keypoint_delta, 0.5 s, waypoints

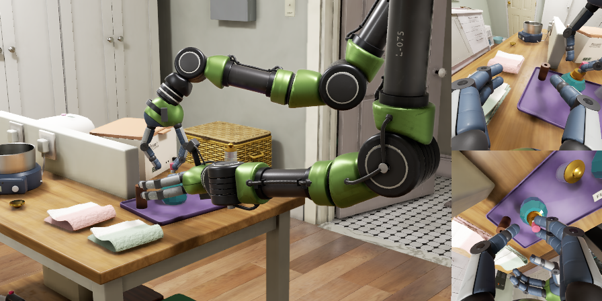R -145 431 1521, 1 100 -9, 99 0 11, 24, tips 0 -20 146, 12 20 147, -12 21 147. L -147 439 1385, -83 24 51, 53 0 85, 77, tips 0 48 145, 12 -46 147, -12 -47 146. Base. Camera 532, 0 26 97, 100 1 0

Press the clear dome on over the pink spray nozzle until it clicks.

R500501500504499500495500499t500500500i500499500m500496500 L564529565503500504498500497t500500500i500500500m500500500 B500500500
